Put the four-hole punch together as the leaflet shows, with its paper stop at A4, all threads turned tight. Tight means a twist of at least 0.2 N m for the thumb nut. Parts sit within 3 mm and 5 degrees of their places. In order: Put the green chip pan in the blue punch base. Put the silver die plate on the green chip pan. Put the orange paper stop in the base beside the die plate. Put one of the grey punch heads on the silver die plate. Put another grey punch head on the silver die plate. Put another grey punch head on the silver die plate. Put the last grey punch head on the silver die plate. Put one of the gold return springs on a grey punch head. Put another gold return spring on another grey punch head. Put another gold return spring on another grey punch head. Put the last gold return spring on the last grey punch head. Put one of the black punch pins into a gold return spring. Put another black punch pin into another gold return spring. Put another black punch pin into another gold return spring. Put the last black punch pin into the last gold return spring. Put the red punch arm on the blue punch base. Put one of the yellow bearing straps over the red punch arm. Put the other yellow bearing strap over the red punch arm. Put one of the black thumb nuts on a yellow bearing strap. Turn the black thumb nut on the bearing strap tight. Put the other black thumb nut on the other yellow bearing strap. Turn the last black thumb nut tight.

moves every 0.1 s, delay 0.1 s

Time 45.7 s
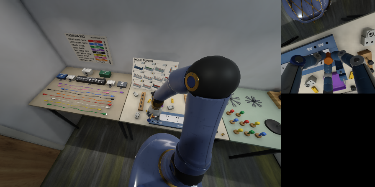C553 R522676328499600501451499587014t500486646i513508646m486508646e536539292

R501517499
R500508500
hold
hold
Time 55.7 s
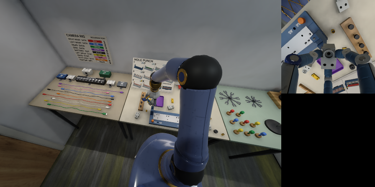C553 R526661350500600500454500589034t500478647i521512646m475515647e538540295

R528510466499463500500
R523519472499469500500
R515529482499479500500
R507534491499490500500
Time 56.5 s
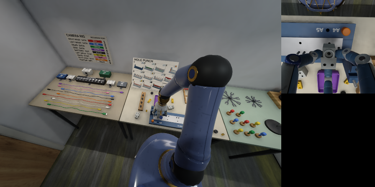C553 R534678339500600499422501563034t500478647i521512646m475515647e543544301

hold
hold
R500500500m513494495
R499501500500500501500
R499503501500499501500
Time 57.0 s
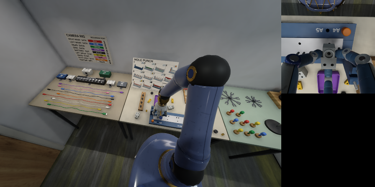C553 R534678339500600499422500563034t500478647i521512646m475515647e544544301

R500505500
R500505500
R500505500
R500505500
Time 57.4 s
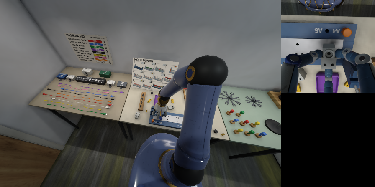C553 R534681339499600499422500562034t500478647i521512646m476516647e544545303

R500506500i489496495m512492495
R500506500
R500505500
R500503500
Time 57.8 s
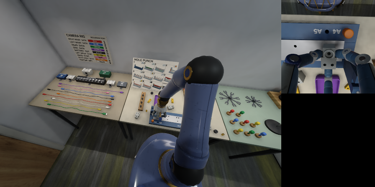C553 R534684339499600499422500562034t500478647i520512646m475515647e543547306

R500501500
R500500500
hold
hold
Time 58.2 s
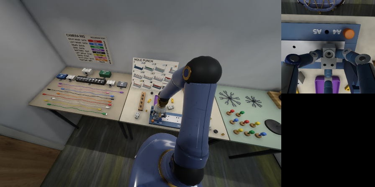C553 R534684339499600499422500562034t500478647i520512646m475515647e543547306

R500500500t500504498i495497498m506496498
R500500500500499500500t500501500i499500500m501500500
Rt500499500i501500500m499500500
Rt500499500i501501500m499501500
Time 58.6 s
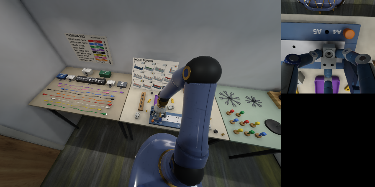C553 R534684339499600499421500562038t500476647i522513646m473516647e543547306

Rt500498500i502501500m498501500
Rt500497500i502501500m498501500
Rt500489500i507504500m493504500
Rm495503499
Rm497501499
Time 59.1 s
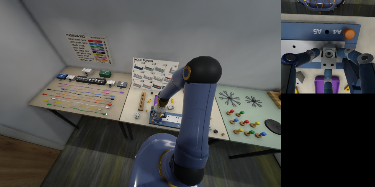C553 R534684339499600499421500562052t500467647i527516646m468519647e543548306

Ri503501500m501499500
R500498500t500498499i503501500m500499500
R500491499
R500482499500501500500
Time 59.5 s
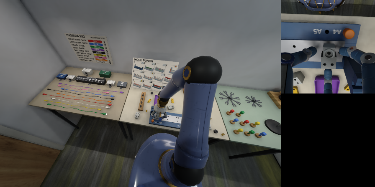C553 R534682339499600499421500562056t500464646i531518646m468518646e543546305

R496468499500503500500
R490458498500508500500
R478462496500518500500
R465474495500528500500
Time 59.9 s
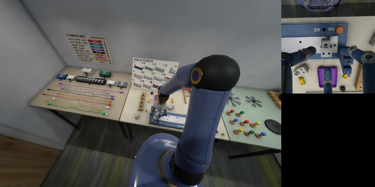C553 R527666338500600500435500576057t500463646i531518646m468518646e541539293

R454487498500536500500
R449497499500541500500
R447506502500543501500
R448513505500543501500
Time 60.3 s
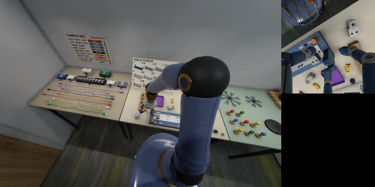C553 R506666338500600500489500599057t500463646i531518646m468518646e529539291

R453525508500539501500
R460533508500534501500
R473529506501523501500
R486520504501512500500
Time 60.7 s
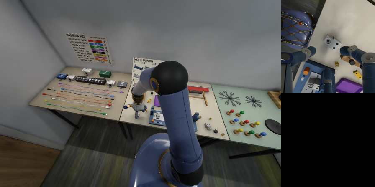C553 R491678341500600499531501595057t500463646i532518646m468518646e515548299

R495510502501505501500
hold
hold
hold
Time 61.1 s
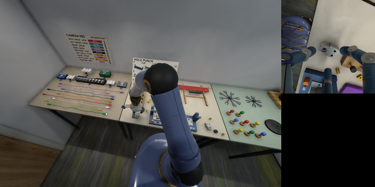C553 R490680341499600500534500594057t500463646i532518646m468518646e513549301

R500505500
R501510500
R501515500500500499500
R501518499
